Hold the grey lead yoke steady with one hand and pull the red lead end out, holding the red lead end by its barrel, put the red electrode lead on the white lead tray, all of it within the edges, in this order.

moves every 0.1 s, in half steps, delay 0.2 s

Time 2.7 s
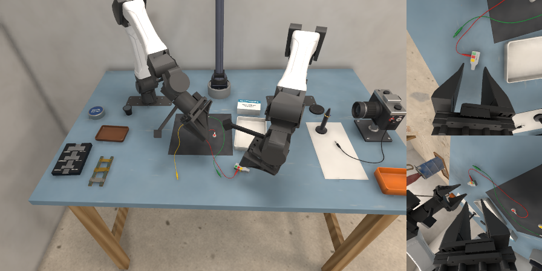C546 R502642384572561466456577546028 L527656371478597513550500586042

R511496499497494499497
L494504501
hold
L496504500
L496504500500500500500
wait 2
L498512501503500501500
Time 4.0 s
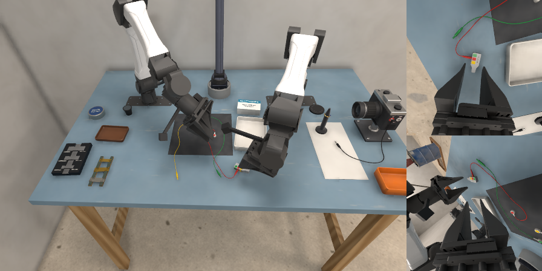C546 R505642384574560470452579539025 L527660370478596515550498587036

L505536504
L503530501503500501497
L503522501
L504516503
hold
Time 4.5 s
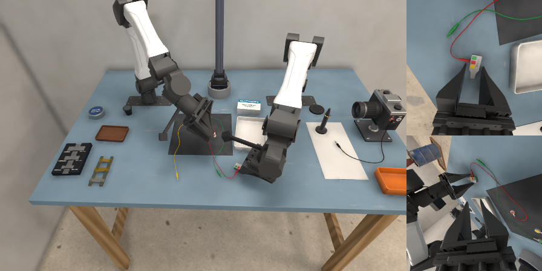C546 R505642384574560470452579539025 L527667371478596517549496587033

L502512503
hold
hold
L502510503503500501467
hold
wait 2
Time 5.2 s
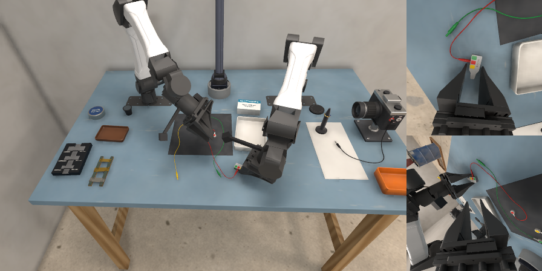C546 R505642384574560470452579539025 L527668371478596517549496587020

hold
L500498509501504502500
L494480517498508505500
L492466523496514509500
L490456524493520513500
L490452519493524516500
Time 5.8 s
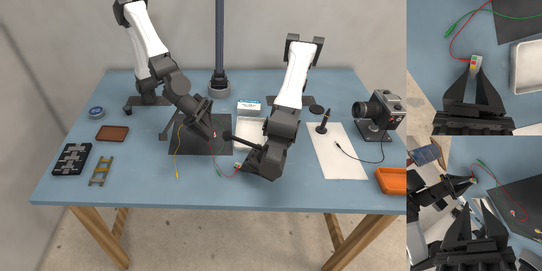C546 R505642384574560470452579539025 L527667373477596518552497585019

L495454512491526517500
L496458509492528518500
L493460508492530518500
R514504492 L496462509492528518500
R528518484500500500500 L498464508492528518500
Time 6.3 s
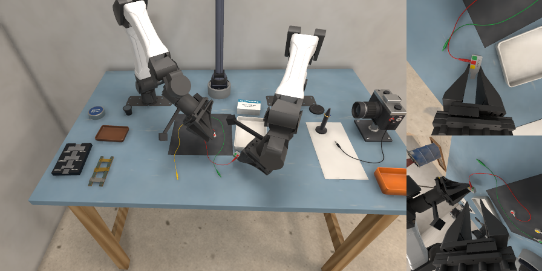C546 R505642384574560470452579539025 L526659377470593519568507573019

R536524478 L499468507493524516500
R537522477 L497470504493520513500
R528512480 L497478504496512509500
R518504488 L497482499497506506500
R508498493499502498500
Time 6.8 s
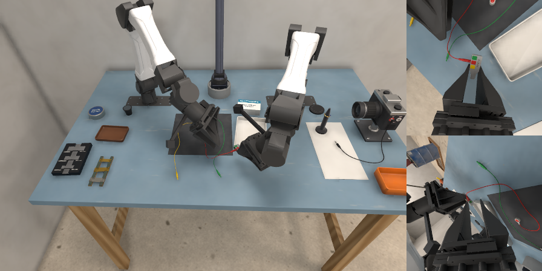C546 R510647381574561471452578539025 L526654379464591522580518557019

R506498494
L499490498
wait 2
R519496496503498496500
R532492496505494493497
R543490494506492490500
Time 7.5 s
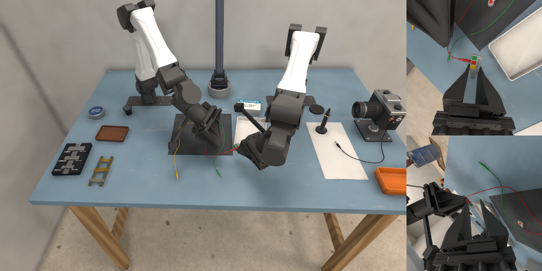C546 R511647380574560470452578540025 L526654379464591522581519556019

R544494493506492490500
R541504491
R534510488502498495500
R526510490
R520508491499500498497
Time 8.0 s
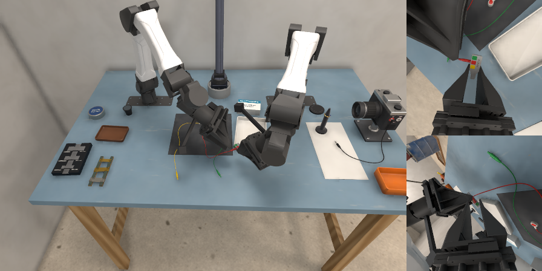C546 R519647379579557476455580541022 L526654379464591522581519556019

R515502494499500498497
hold
hold
hold
hold
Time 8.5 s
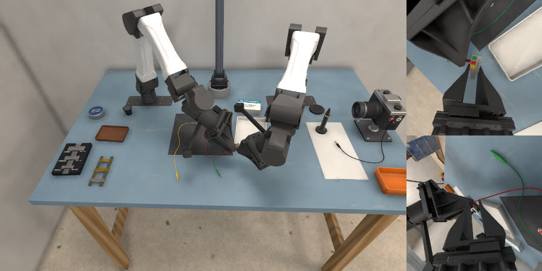C546 R522649378579556476456580541019 L526654379464591522581519556019

R508500498500500500495
R511500499500500500481
R511500499
hold
hold
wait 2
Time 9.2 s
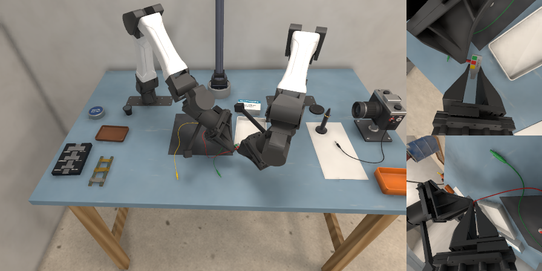C546 R523649378579556476456580541004 L526654379464591522581519556019

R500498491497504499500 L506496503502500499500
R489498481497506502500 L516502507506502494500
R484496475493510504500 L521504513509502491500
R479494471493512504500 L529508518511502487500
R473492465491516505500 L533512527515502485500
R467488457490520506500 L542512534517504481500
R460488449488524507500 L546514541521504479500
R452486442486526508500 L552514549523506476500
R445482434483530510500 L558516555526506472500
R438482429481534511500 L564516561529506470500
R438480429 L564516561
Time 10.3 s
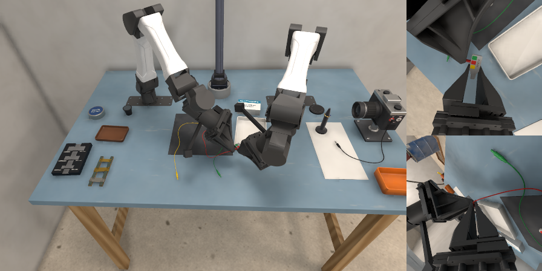C546 R521649377578557474456579542004 L527654379465591523581517556019

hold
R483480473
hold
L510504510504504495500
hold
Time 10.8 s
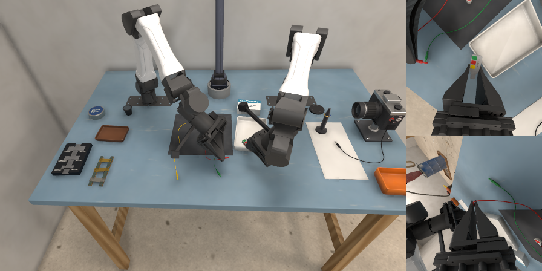C546 R514649369571559461457579543004 L534655386476591533583502556019

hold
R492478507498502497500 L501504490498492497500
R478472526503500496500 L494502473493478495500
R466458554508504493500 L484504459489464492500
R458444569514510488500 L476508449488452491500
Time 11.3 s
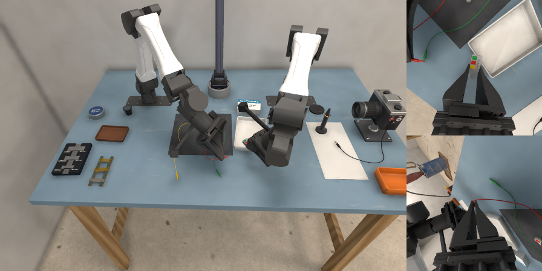C546 R513648370571559461458580543004 L534656385477592532582501558019

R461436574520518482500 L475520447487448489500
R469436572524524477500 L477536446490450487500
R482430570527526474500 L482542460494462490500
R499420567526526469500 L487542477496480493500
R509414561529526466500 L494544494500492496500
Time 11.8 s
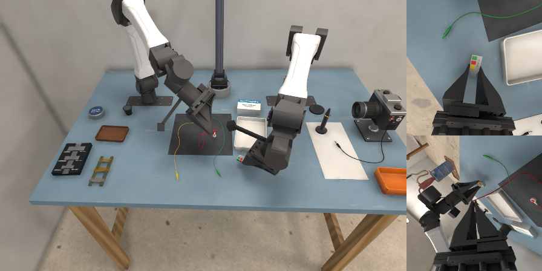C546 R505631385574554458476578558004 L529662373476596515553501585019

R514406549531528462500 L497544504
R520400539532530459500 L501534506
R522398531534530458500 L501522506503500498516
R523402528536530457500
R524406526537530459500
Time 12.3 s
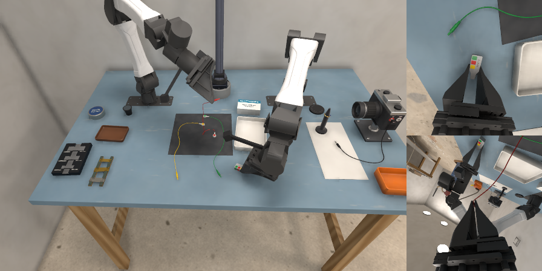C546 R508612397577543453514560579004 L527668371476596512548501588019

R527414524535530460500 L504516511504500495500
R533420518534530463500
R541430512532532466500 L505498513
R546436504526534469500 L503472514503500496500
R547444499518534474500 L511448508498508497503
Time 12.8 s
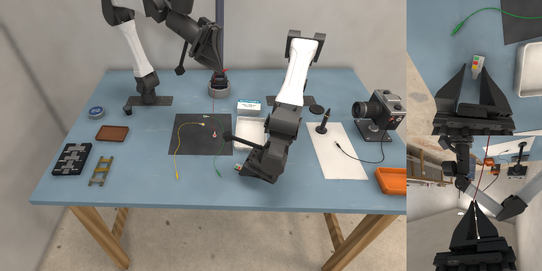C546 R514591403577532445550523583004 L527667370475596510548503588035

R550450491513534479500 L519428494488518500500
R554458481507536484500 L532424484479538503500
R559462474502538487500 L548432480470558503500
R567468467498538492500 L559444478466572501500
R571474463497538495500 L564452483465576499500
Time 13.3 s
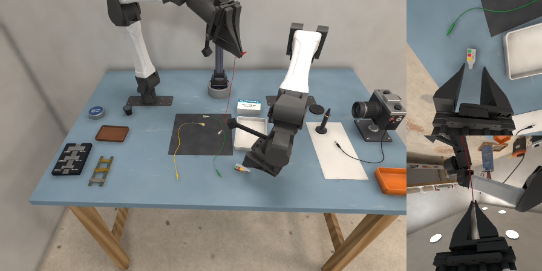C546 R527579400563526427576502565004 L532657371478597510563506577038

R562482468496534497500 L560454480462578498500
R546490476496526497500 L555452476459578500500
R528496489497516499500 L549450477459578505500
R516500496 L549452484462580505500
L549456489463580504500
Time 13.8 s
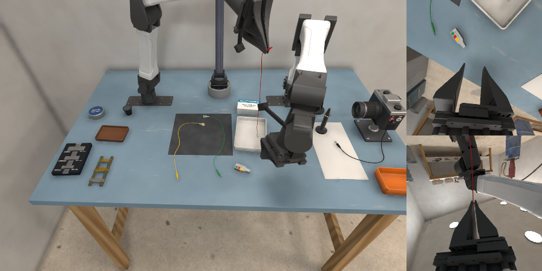C546 R540573393541521411591500542004 L546648367480598495596521518038

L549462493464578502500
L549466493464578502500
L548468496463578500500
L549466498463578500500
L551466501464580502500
